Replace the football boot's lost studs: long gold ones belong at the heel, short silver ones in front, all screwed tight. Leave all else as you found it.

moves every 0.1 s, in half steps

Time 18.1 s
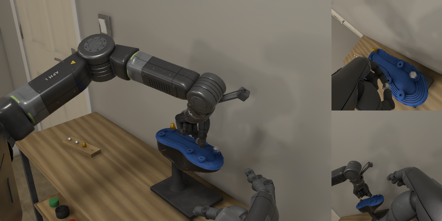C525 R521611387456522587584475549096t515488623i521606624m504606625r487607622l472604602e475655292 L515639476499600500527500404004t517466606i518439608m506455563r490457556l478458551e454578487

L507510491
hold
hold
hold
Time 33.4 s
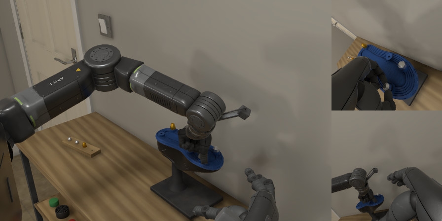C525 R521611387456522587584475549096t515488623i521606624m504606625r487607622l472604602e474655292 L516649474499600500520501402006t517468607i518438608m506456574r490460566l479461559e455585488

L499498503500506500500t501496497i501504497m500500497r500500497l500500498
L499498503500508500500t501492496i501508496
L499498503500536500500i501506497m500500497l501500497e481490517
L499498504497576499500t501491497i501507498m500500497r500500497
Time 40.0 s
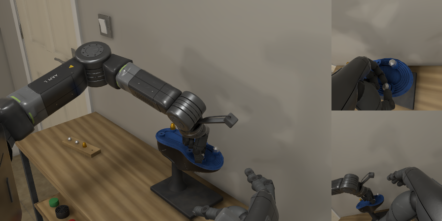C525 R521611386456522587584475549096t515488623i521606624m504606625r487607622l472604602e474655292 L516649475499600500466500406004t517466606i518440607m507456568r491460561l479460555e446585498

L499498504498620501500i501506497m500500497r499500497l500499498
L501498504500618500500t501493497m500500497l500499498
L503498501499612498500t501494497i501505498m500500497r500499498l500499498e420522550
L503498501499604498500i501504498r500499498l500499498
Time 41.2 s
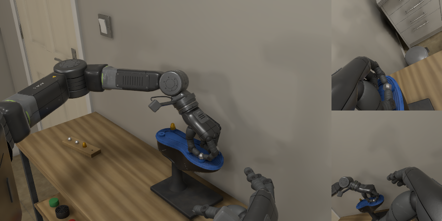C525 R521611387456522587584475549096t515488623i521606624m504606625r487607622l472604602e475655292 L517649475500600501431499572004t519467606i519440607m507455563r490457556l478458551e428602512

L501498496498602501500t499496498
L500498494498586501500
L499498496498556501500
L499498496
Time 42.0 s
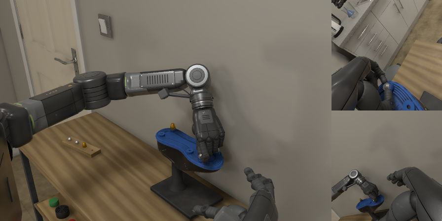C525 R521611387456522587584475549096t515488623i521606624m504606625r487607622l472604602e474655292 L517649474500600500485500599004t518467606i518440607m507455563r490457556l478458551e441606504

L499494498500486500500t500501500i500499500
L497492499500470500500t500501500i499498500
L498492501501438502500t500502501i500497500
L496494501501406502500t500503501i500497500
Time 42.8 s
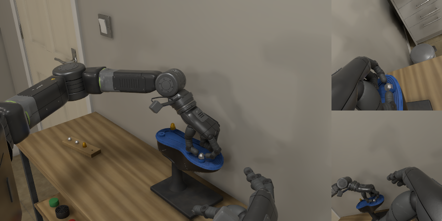C525 R521611387456522587584475549096t515488623i521606624m504606625r487607622l472604602e475655292 L517648475499600501412499548011t518471607i518436607m507455564r490457556l478458551e424602513

L497498499499408498500i499499500m500501508r500501505l500501504
L496496499500408500500m499500506r500501503l500501503
L496496499500404500500m499500504r500502504l501502503
L496498499500398500500m500500503l501502503
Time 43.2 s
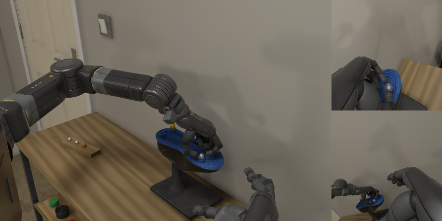C525 R521611387456522587584475549096t515488623i521606624m504606625r487607622l472604602e475655292 L517648475499600500401499487011t517471606i517435607m506457572r490459562l478461556e425599513

L497498499502388499500m500500502
L497500499502384499500r500500502e580490457
L497500497503382501500l500499501
L495500498503380501500r500499501e592494435
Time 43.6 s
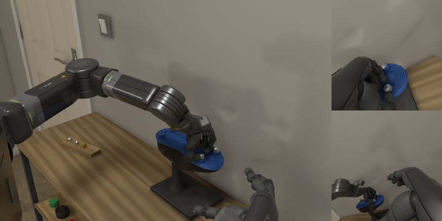C525 R521612387456522587584475549096t515488623i521606624m504606625r487607622l472604602e475655292 L517649475500600499439500421011t517471606i517435607m506457574r490461565l479462558e439598506

L494502496501382502500r500499501l500499501e588470426
Re497500499 L494500496501392502500e574452427
L495496498501408504500e556446431
L495496498501436502500e541460447
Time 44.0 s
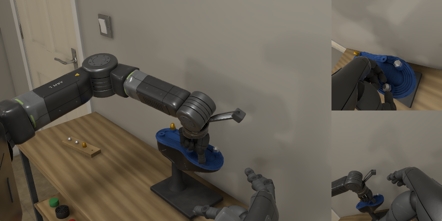C525 R521611387456522587584475549096t515488623i521606624m504606625r487607622l472604602e475655292 L516649475500600500508500400011t517471606i517435607m506457574r490460566l479461559e453591492

L497496499501468502500
hold
hold
hold
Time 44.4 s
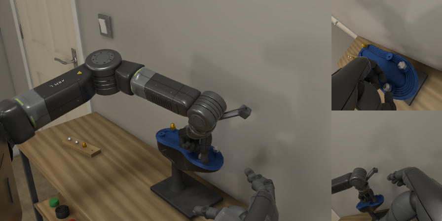C525 R521611387456522587584475549096t515488623i521606624m504606625r487607622l472604602e475655292 L516649474499600500522500402011t517471606i517435607m506457574r490460566l479461559e455588489

L498498501500502500500t500497500i500502500
L498498501500504500500t500495500i500505500e497488499
L498498501500506500500e499484496
L498498501499506498500t500500499i500501499e496484499
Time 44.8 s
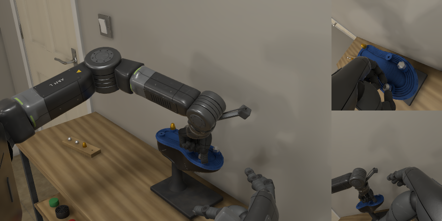C525 R521611387456522587584475549096t515488623i521606624m504606625r487607622l472604602e474655292 L516649474499600500520500402006t517468607i518438608m506457574r490460566l479461559e455586489

L496500501500506500500t501498498i501502498m500500498r500500498l500500499
L497498503500516500500t501495497i501504497m500500497r500500497l500500497
L497500503500552500500t501493496i501506497m500500497l501500497
L499498504499590498500m500500497r500500497e448490550
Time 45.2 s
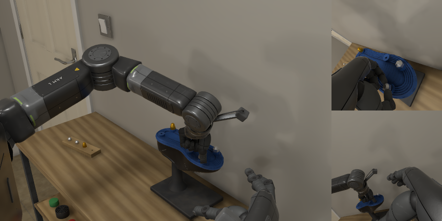C525 R521612386456522587584475549096t515488623i521606624m504606625r487607622l472604602e475655292 L516649474499600500504500400004t518467605i518440606m506457571r491460563l479461557e453585491

L499498504499614498500t501491497i501507498m500500497r499500497l501499498
L499498504500620500500m500500497l500500498
L499498504500622500500m500500497r500500497l500500498
L501500504498618501500m500500497l500500498
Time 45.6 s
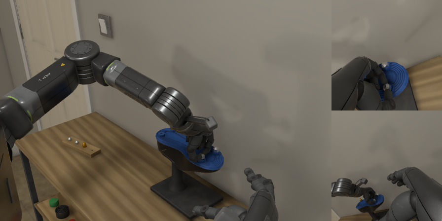C525 R521611387456522587584475549096t515488623i521606624m504606625r487607622l472604602e475655292 L516649475499600500431500428004t518467606i518440607m506457568r490460560l479461555e437586504

L501500502497612499500t500492496m500500497r500499497l500499498e420520550
L501500502499606498500t500493497i501505498m500500497l500499498
L501500502499598498500r500499498
L500500500499590498500t500494497i501504498m500499498r500499498l500499499
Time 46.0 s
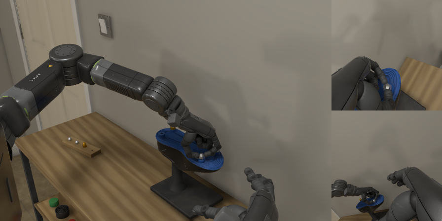C525 R521611387456522587584475549096t515488623i521606624m504606625r487607622l472604602e475655292 L517649475499600500400499493004t518467606i519440607m506457564r490459558l478460552e425590512

L502500499499584498500l500499499
L502500499499584498500t500495498i500504499m500499499r499499499
L502498499497584499500r499499499e515548499
L502498499498584501500e528562494
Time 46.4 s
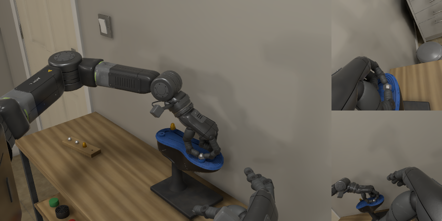C525 R521611387456522587584475549096t515488623i521606624m504606625r487607622l472604602e475655292 L517649475499600501412499548004t518467606i518440607m506455563r490458556l478459551e424596513

L501500497500592500500e545568484
L501500497500604500500t500496498i501503499r500499500
L501500497498602501500i500502499
L499500496498588501500m500500501
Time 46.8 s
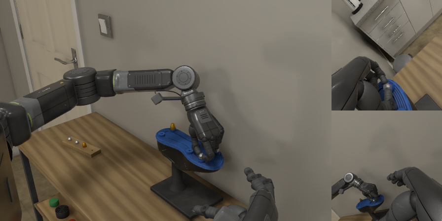C525 R521611387456522587584475549096t515488623i521606624m504606625r487607622l472604602e475655292 L517649475499600501461499592004t518467606i518440607m506455563r490457556l478458551e436605508

L499500496498556501500t499497499r500500501l501500501
L499498496498526501500
Lm500500501
L497498499500502500500t499496498
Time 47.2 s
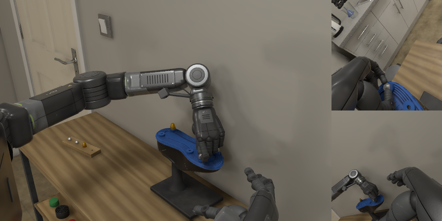C525 R521611387456522587584475549096t515488623i521606624m504606625r487607622l472604602e475655292 L517649474500600500485500599004t518467606i518440607m506455564r490457557l479458552e441606504

Lt500495498i501504499
L499500498m500500499
Lt500497499i500502499
L499500498500498500500t500499500i500501500m500500499
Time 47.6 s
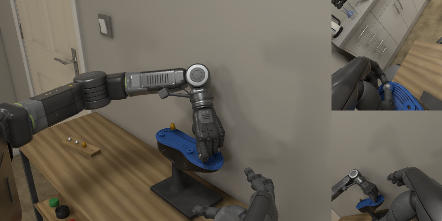C525 R521611387456522587584475549096t515488623i521606624m504606625r487607622l472604602e474655292 L517649474500600500485500599004t518467606i518440607m506455564r490457557l479458552e442606504

L500498500500492500500t500501500i500499500m500500501
L500496500500482500500t500502500i500498500m500500501
L498494501500464500500t500502500i500497500
L496494501500430500500t499503500i499497500e445488537
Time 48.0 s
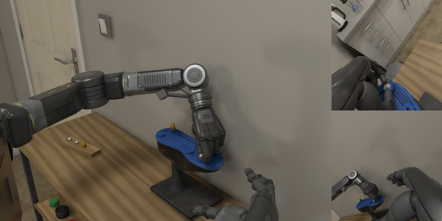C525 R521612387456522587584475549096t515488623i521606624m504606625r487607622l472604602e474655292 L518649474499600500473500596007t518469606i518438607m506455564r490457557l479458552e439606506

L496494501502404499500i499497500
L494496502499398498500t500502500m500501505r500502504l500502504
L496496499499402498500m500500506r500501504l500501503
L498498501499406498500m500500506r500500504l500501503
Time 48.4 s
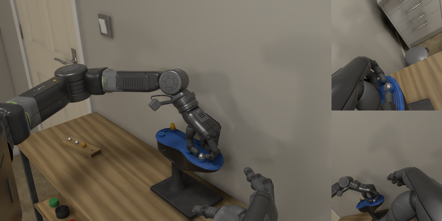C525 R521611387456522587584475549096t515488623i521606624m504606625r487607622l472604602e475655292 L517649475499600500419499559010t517471606i518435607m506456568r490459560l478460555e426603513

L497496499500408500500i500499500m500500505r500500503l500500503
L497496499500408500500m500500502
L496498499500406500500m500500502r500500502
L497498499501404497500m500500502r500500502l500500502
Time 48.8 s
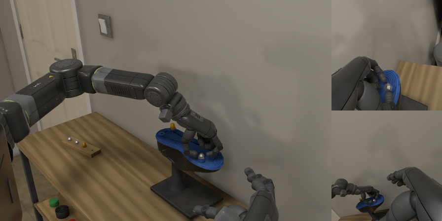C525 R521611387456522587584475549096t515488623i521606624m504606625r487607622l472604602e475655292 L517649475499600500400499500011t518471606i518434607m506456572r490459563l478460558e424600514

L497498499502396499500
L497498499502388499500l501500501e570488464
L496500499502382499500r500501501l501501501
L495500498503382501500e588486443
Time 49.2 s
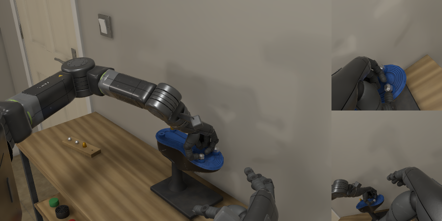C525 R521611387456522587584475549096t515488623i521606624m504606625r487607622l472604602e475655292 L517649475500600500427500432011t518471606i518434607m506456574r490459565l479460559e435598508

L495504498501382502500r500501501
L496502495501382502500e583480430
L494502496501394502500e573464429
Re502498499 L497496497501412504500e554450436
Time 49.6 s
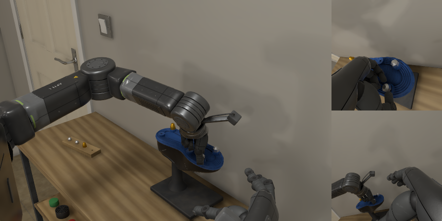C525 R521612387456522587584475549096t515488623i521606624m504606625r487607622l472604602e475655292 L516650475500600500496500400011t518471606i518434607m506456574r490460566l479461560e451594495

L495494498501442502500e534462454
hold
L496500501
L498498501500500500500
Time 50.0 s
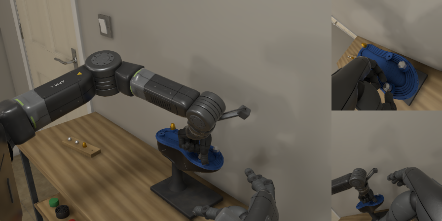C525 R521611387456522587584475549096t515488623i521606624m504606625r487607622l472604602e475655292 L516649474500600500522500402011t518471606i518434607m506456574r490460566l479461560e455589490

hold
hold
hold
L498498501500502500500t500499500
L498498501500504500500t500495500i500504500e497488499
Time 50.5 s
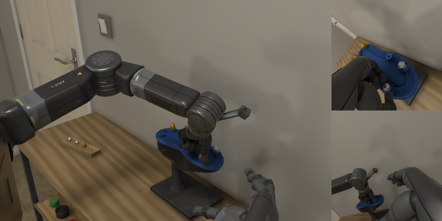C525 R521611387456522587584475549096t515488623i521606624m504606625r487607622l472604602e475655292 L516649474500600500521500402011t518471606i518434607m506456574r490460566l479461560e455589490

L498498501500504500500
L498496501500504500500i501504500
L498498501500506500500t500501499i500500499
L498498501500516500500t500499498i500502498m500500498r500500498l500500498
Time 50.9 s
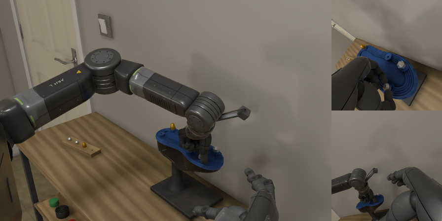C525 R521612387456522587584475549096t515488623i521606624m504606625r487607622l472604602e474655292 L516649474500600500518500402006t518468607i518438607m506456574r490460566l479461560e455588489

L499498503500552500500t501495497i501505497m500500497r500500497l501500497
L499498504498592501500t501492496i501508497m500500497r500500497
L498498505498614501500m500500497r500500497l501499497e424490567
L498498505499618498500t501491497i501507498m500500497r500500497
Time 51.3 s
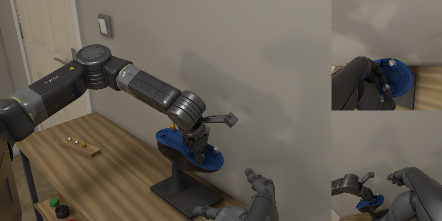C525 R521611387456522587584475549096t515488623i521606624m504606625r487607622l472604602e474655292 L516649475499600500466500406004t518467605i518440606m506456571r490460562l479461557e446586498

L499498503499620498500m500500497l500500498e411506566
L501500502498618501500m500500497r500500497l500500498
L501500502500610500500m500500497l500500498
L501500502499604498500t500493496i501506497m500500497r500499497l500499498e438522535
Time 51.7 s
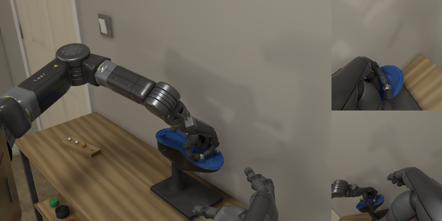C525 R521611387456522587584475549096t515488623i521606624m504606625r487607622l472604602e475655292 L517649475499600500409499460004t518467606i518440607m506456567r490460559l479460554e430589509

L501500502497596499500t500493497i501505498m500500497l500499498
L503500501497590499500t500494497i501504498r500499498
L503500501497584499500t500495498m500499498r500499499l500499499
L502500499499582498500i500503499l500499499
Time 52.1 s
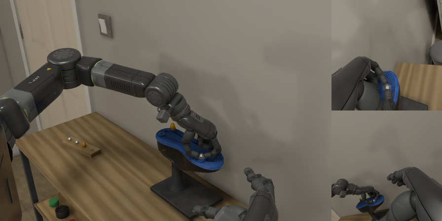C525 R521611387456522587584475549096t515488623i521606624m504606625r487607622l472604602e475655292 L517649475499600501402499522004t518467606i519440607m506456564r490459557l478459552e423593513

L502500499498582501500r499499499
L502498499498582501500r499499499e525550493
Re499502504 L504498499498592501500e547570483
L501500497498602501500t500496498r500499499
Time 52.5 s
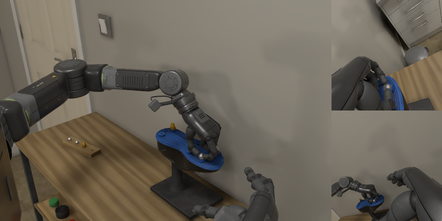C525 R521611387456522587584475549096t515488623i521606624m504606625r487607622l472604602e474654292 L517649475500600501431499572004t518467606i518440607m506455563r490458556l478458551e428602512

L501502496498600501500
L501500496498586501500r500499500
L499500496496556501500
L499500496498526501500
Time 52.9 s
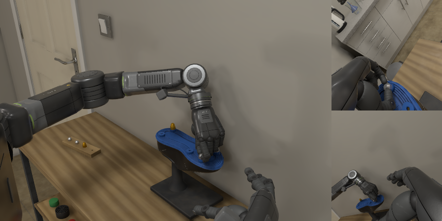C525 R521611387456522587584475549096t515488623i521606624m504606625r487607622l472604602e475655292 L518649474500600500482500598004t518467606i518440607m506455563r490457556l478458551e440606505

hold
hold
hold
L499500498499498503500t499497499i500502499
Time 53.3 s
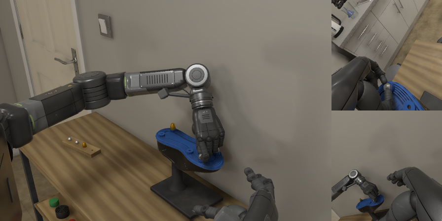C525 R521611387456522587584475549096t515488623i521606624m504606625r487607622l472604602e475655292 L517649474500600500485500599004t518467606i518440607m506455563r490457556l478458551e441606504

L499500498501494502500t500499500i500501500
L499498498501484502500t500501500i500499500
L499494498500470500500t500502500i500498500
L498494501500438500500t500503501i500497500
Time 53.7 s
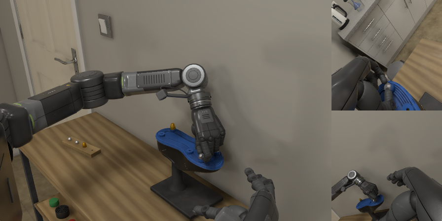C525 R521612387456522587584475549096t515488623i521606624m504606625r487607622l472604602e475655292 L518649474499600500470499595006t518468606i518439607m506455563r490457556l478458551e439606506

L496496501500408500500t500503501i500497500
L494496502500396500500t500503500e427480539
L496496499499400498500i499498500m500501504r500500503l500500502
L497496499499404498500i499498501m500500506r500502506l500501503
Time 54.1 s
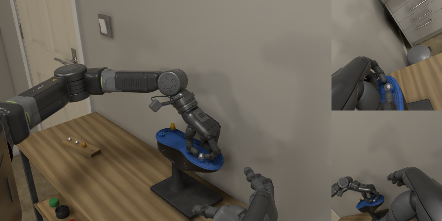C525 R521611387456522587584475549096t515488623i521606624m504606625r487607622l472604602e475655292 L517649475499600501416499555011t518472606i518436607m506456565r490457558l478458552e426603513

L497498499499408498500t499500500m500500506r500501504l501502506
L497498499499410498500m500500506r500502506l501501504
L497498499500406500500m500501505l500500503
L496496499500402500500m500501504r500502503l500500502
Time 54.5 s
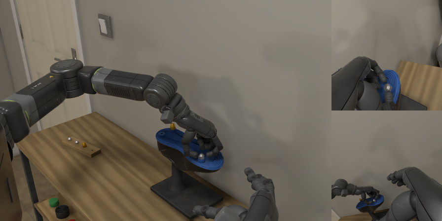C525 R521611387456522587584475549096t515488623i521606624m504606625r487607622l472604602e475655292 L517649475499600500400499494011t517472606i517435608m506456573r490459564l478460557e424600514

L496498499502398499500r500500502
L496500499502390499500
L497500499502384499500r500500501l501500501e580492457
L497500499503382501500
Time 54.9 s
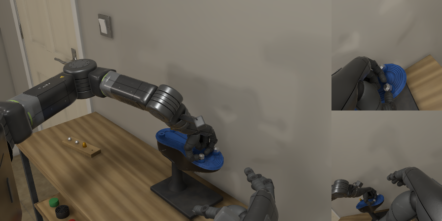C525 R521611387456522587584475549096t515488623i521606624m504606625r487607622l472604602e475655292 L516649475500600499432500427011t517472606i517435608m506457574r490460566l479460559e435599508

L497500497501382502500e590490436
L496502495501382502500l500501501e588474426
L494500496501390504500e574452427
Re499500498 L495498498503408503500e557448433
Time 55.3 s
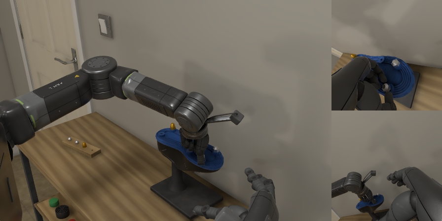C525 R521611387456522587584475549096t515488623i521606624m504606625r487607622l472604602e474655292 L516650475500600500502500400011t517472606i517435608m506457574r490460566l479461560e451594495

L495496498503438501500e538462450
L497496499500470500500
hold
hold
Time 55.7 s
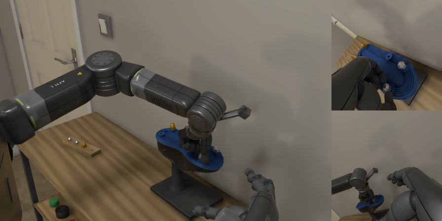C525 R521611387456522587584475549096t515488623i521606624m504606625r487607622l472604602e474655292 L516649474500600500522500402011t517472606i517435608m506457574r490460566l478461560e455589489

hold
Lt500497500i500503500e499494498
L496498499500504500500t500495500i501505500
Lt500497500i500501500e496484499
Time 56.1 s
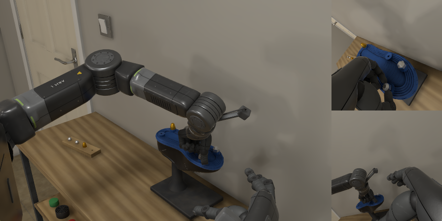C525 R521612387456522587584475549096t515488623i521606624m504606625r487607622l472604602e475655292 L516650474500600500520500402006t517468606i518438608m506457574r490460566l478461560e455588489

L496496501500506500500t500498499i500502499r500500499l500500499
L499496503500508500500t501495497i501505497m500500497r500500497l501500498
L499498503500516500500t501492496i502508496l501500497e493490505
L499498503500550500500m500500497r500500497l501499497
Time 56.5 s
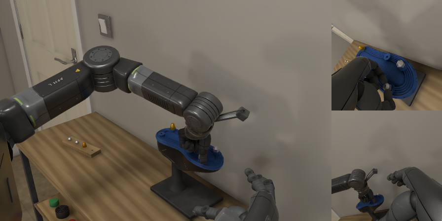C525 R521612387456522587584475549096t515488623i521606624m504606625r487607622l472604602e474655292 L516649474499600500511500401004t518467606i519440606m506457571r490460563l479461557e454586490

L499498504500590500500t501491496i501507497m500500497r500500497
L499498504498614501500m500500497r500500497l501499498
L499498504498620501500m500500497r500500497l500500498
L501498504499620498500t501492496m500500497r500500497l500500498
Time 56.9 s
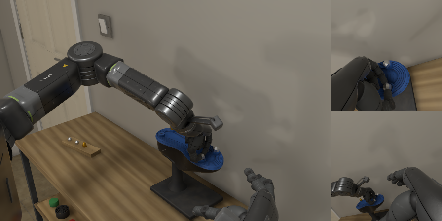C525 R521611387456522587584475549096t515488623i521606624m504606625r487607622l472604602e474655292 L516649475499600500439499421003t518467606i518440607m507457568r490460560l479460554e442586501

L501498504499618498500t501492497m500500497l500500498e415518558
L501498502499612498500t501493497i501506498m500500497r500499498l500499498
L500498500498604501500i501505498r500499498l500499498
L502498499497596499500t500494497m500499498
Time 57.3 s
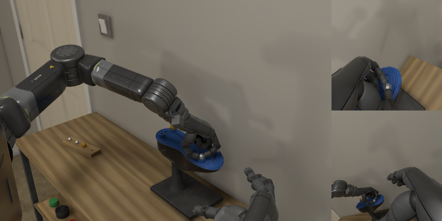C525 R521611387456522587584475549096t515488623i521606624m504606625r487607622l472604602e475655292 L517649475498600500401499484003t518467606i518440607m507457564r490459557l478459552e427590511

L502498499497590499500t500495497i501504498r500499499l500499499e473514514
L501498497499584498500t500496498m500499499l500499499
L501498497499582498500i500503499m500499499r500499499
Re501500502 L501498497497582499500r499499499e513542500
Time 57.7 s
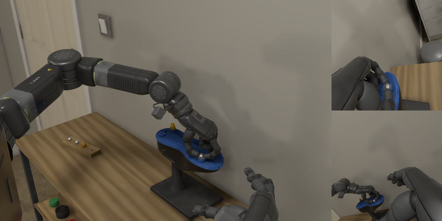C525 R521611387456522587584475549096t515488623i521606624m504606625r487607622l472604602e475655292 L517649475499600500409499541004t518467606i518440607m507455563r490458556l478458551e423593513

L501498497500584500500r499499499e528558494
L501498497500594500500e545570484
L499498496500604500500t500497499m500500501r500499500
L499500496498602501500i500502499l501500501
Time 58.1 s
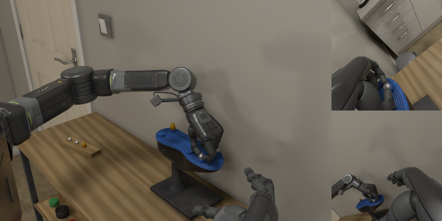C525 R521611387456522587584475549096t515488623i521606624m504606625r487607622l472604602e475655292 L517649475499600500453499588004t518467606i518440607m507455563r490458556l478458551e431604510

L498498494500588500500r500500501
L496498495500556500500m500500501
L497498497500526500500l500501501
hold
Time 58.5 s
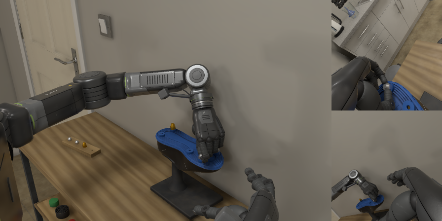C525 R521611387456522587584475549096t515488623i521606624m504606625r487607622l472604602e475655292 L517649474500600499484501599005t518467606i518440607m506455564r490458557l478459552e441606504

Lt501496498i501504499
hold
Lt500497499i500502499
L497498499500498500500t500499500i500500499
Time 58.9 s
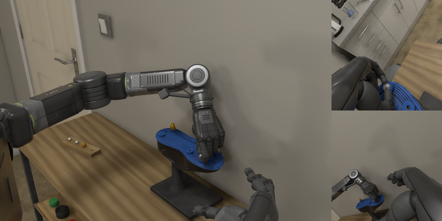C525 R521611387456522587584475549096t515488623i521606624m504606625r487607622l472604602e474655292 L517649474499600500484500599005t518467606i518440607m506455564r490458557l478459552e441606504

L497498499500494500500t500501500i500499500
L497494499500484500500t500502500i500498500
L498492501502464499500t500503500i500498500
L499492503502430499500t500503500i499497500
